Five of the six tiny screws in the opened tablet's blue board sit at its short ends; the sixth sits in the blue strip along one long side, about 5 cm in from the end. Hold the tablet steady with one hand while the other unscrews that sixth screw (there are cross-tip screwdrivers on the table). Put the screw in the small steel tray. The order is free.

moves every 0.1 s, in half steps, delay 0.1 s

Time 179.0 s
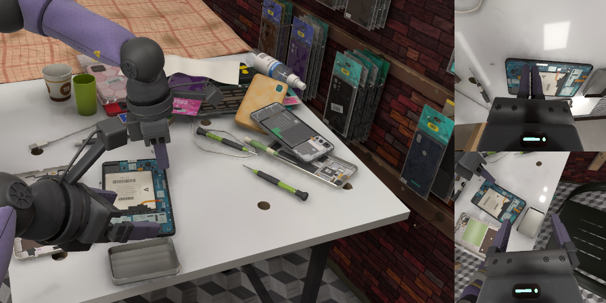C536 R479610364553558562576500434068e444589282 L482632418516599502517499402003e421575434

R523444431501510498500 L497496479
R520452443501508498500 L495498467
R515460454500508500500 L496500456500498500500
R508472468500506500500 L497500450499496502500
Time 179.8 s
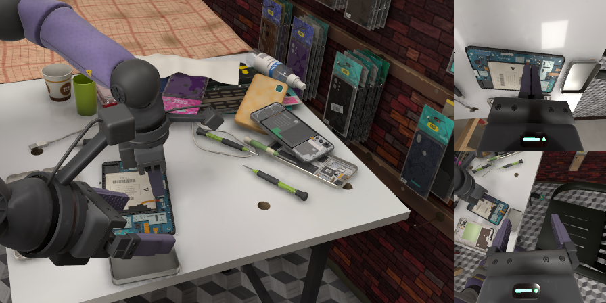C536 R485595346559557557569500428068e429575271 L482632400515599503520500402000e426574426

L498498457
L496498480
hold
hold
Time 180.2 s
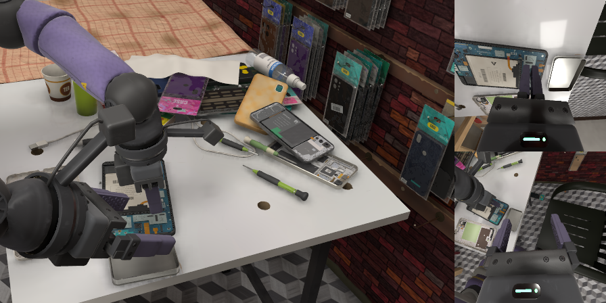C536 R485595346559557557569500428068e429575271 L482632392514599503520500402002e428574420

hold
hold
hold
L497498501497508497512
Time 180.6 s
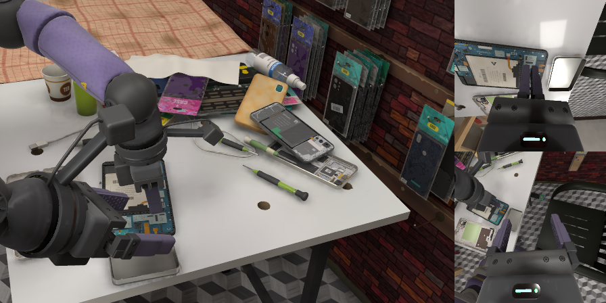C536 R485595346559557557569500428068e429575271 L482632392514599503520500402002e428574420

L497498501495520491500
L498500504492534485500
L500500504489546482500
L503498503486554478500
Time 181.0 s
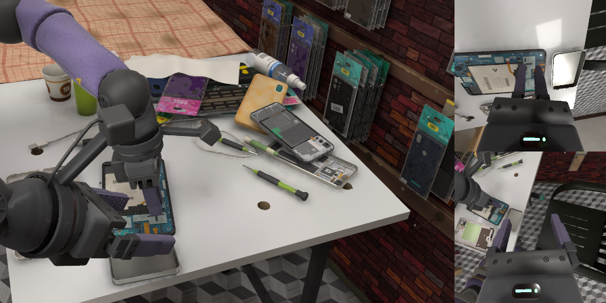C536 R485595346559557557569500428068e429575271 L482633393522597495501494400014e426574425

L501498503484556477500
L499500502484558477500
L498500504485558475500
L498498504485558475500
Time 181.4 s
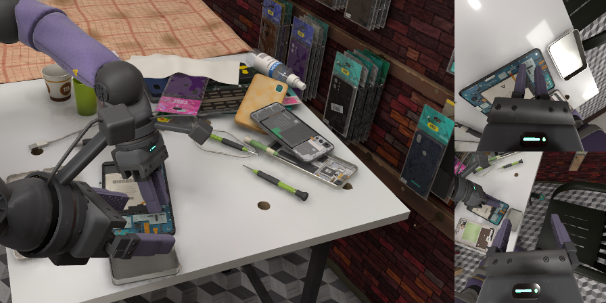C536 R485595346559557557569500428068e429575271 L483633393531591472457487411014e421579434

L498496504484558477500
L497498503484558477500
L497498503485558475500
L495498502485558475500
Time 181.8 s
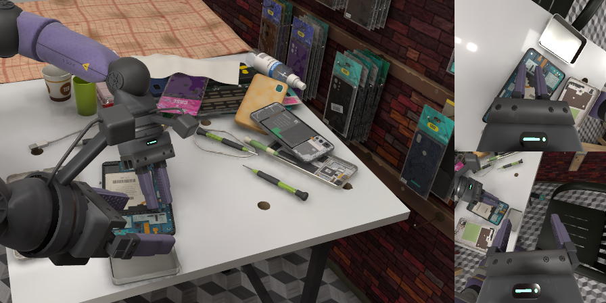C536 R485595346559557557569500428068e429575271 L483632394528581448421488439014e417587438

L495500502487556476500
L495502502489546482500
L495506502492534485500
L493508501495520491500
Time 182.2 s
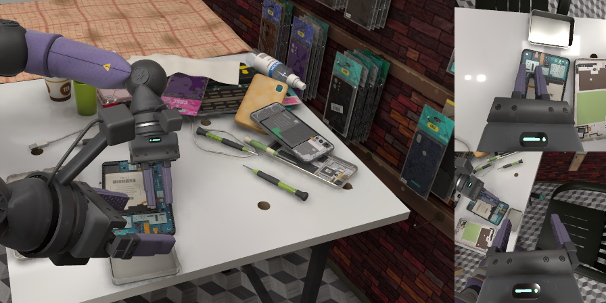C536 R485595346559557557569500428068e429575271 L483633394517571432404497473014e419593435

L493506501499508497500
L496502500
hold
hold
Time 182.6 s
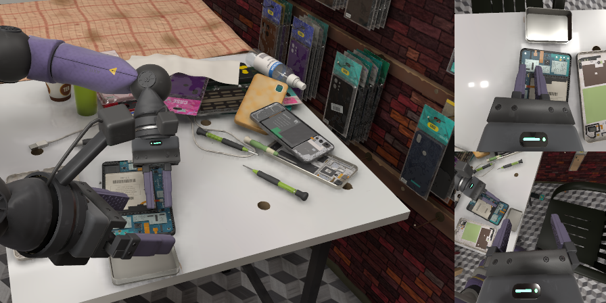C536 R485595346559557557569500428068e429575271 L483634394514569429402500479014e420594433

hold
hold
hold
L493496501
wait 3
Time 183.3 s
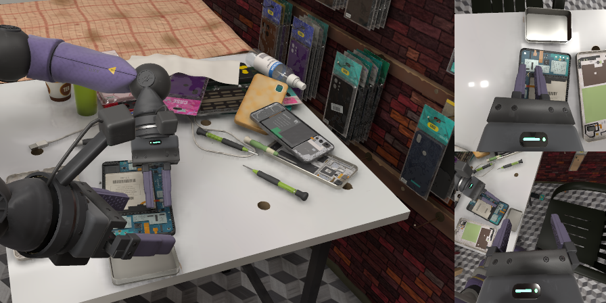C536 R485595346559557557569500428068e429575271 L483634394515570430402500479014e420594433

L494500504508500502500
L492500512519500502500
L490498522531500505500
L487500527542500509500
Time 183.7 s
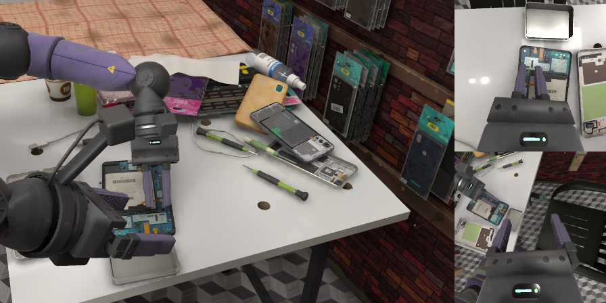C536 R485596346559557557569500428068e429575271 L482634396514574435402500479014e420593433

L486500531550500512500
L487498534552500511500
L486498535552500511500
L485500537554500512500
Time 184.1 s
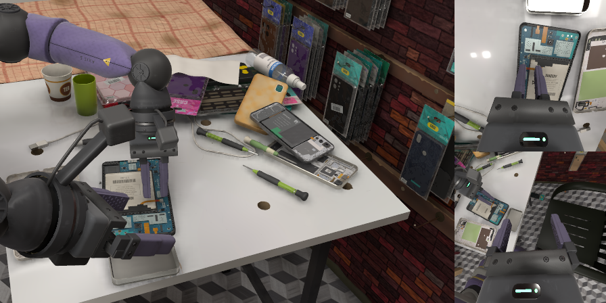C536 R485595346559557557569500428068e429575271 L481634402507593465402500479014e422585432

L486502535554500512500
L486502535552500511500
L487500534550500510500
L488498532548500511500
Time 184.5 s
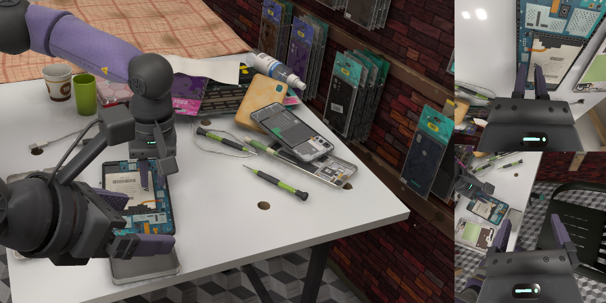C536 R485596346559557557569500428068e429575271 L478635410499600505402500479014e426579426

L489498524536500508500
L491498515522500504500
L491498509512502503500
hold
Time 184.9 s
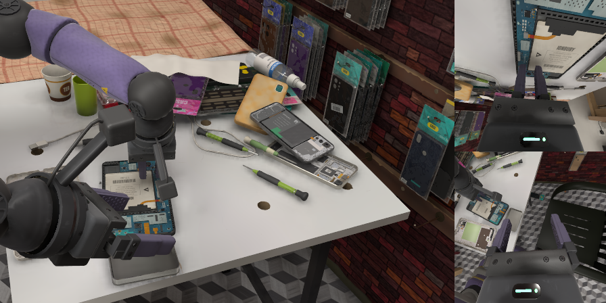C536 R485596346559557557569500428068e429575271 L477635416493595532402500479014e428578420

hold
L498500495491498496497
L499500488483498494500
L500498480470496493500
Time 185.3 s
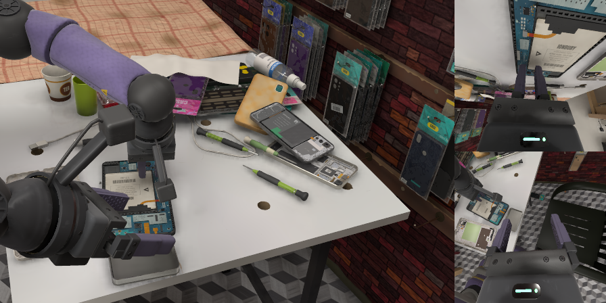C536 R485595346559557557569500428068e429575271 L477635415494595531402500479014e428578421

L503498475459494490500
L505498471453494487500
L505498469451494486500
L506496468451494486500
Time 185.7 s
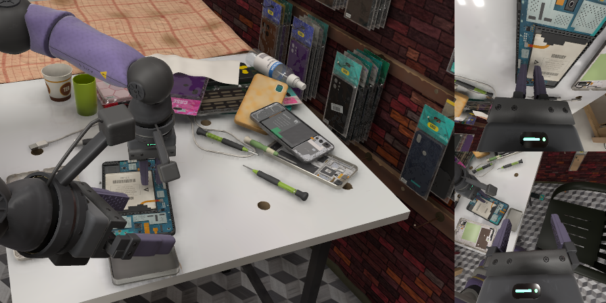C536 R485595346559557557569500428068e429575271 L478635410500600504403501476011e425579427

L506496468449494485500
L506498468449496485500
L506498468450496484500
L506498468450494484500
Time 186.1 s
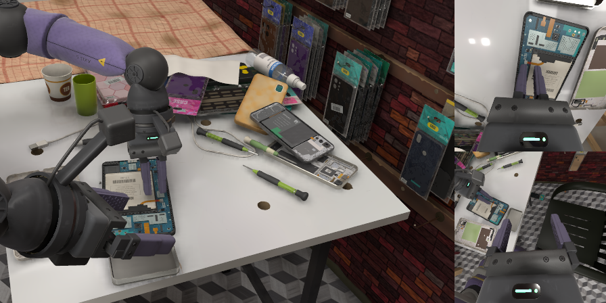C536 R485595346559557557569500428068e429575271 L481635403510594467404500471011e421585434

L505498471454494485500
L504500478462494487500
L503502484472496489500
L500502491485498495500
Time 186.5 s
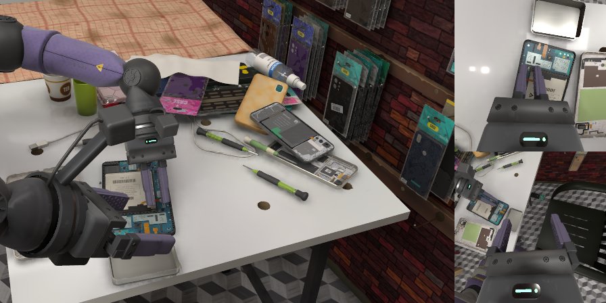C536 R485595346559557557569500428068e429575271 L483635397522575438406500467011e417593437

L497502497
L496500498498500499500
hold
hold
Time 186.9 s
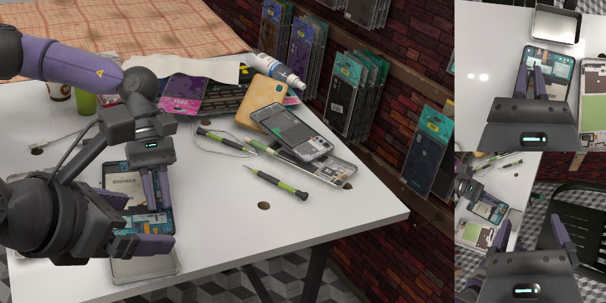C536 R485595346559557557569500428068e429575271 L483635395524570433406500466011e416596437

L496500498
L496502498
L496502498
L498502499
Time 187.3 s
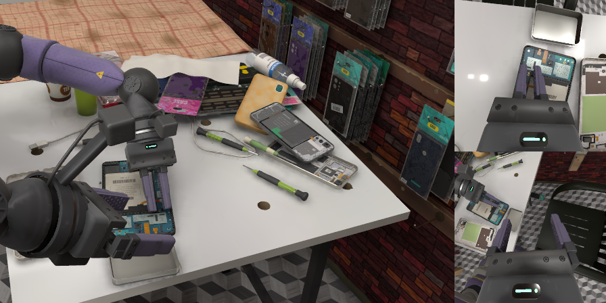C536 R485595346559557557569500428068e429575271 L483636395524570433406500466011e416596437

L498502499
hold
L496500500
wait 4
L497498501
L499498502
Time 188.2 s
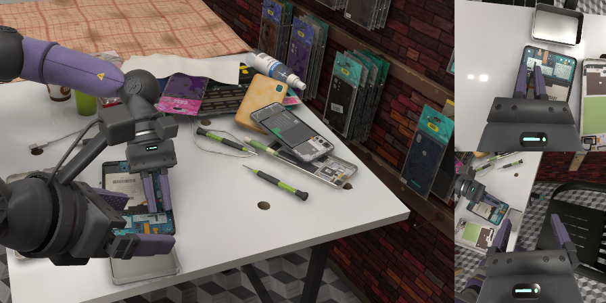C536 R485596346559557557569500428068e429575271 L483636395524570433406500466011e416596436

L502498501
L502498501
L502498501
L502498501
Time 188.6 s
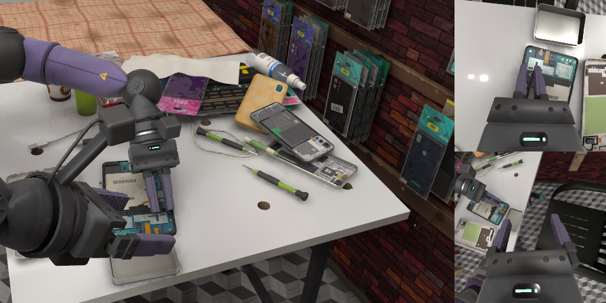C536 R485596346559557557569500428068e429575271 L484636395524570433406500466011e417596436

L502498501
L504498502
L502498501
L502498501
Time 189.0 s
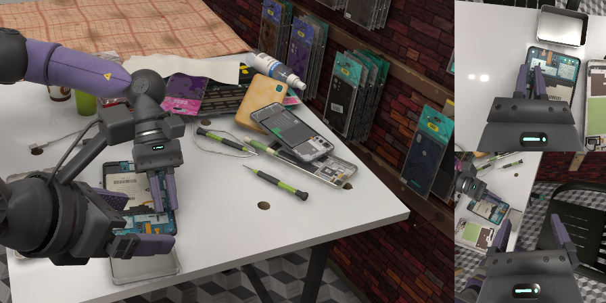C536 R485595346559557557569500428068e429575271 L486636395524570433406500466011e418596434

L502498501
L501498503
L501498503
hold
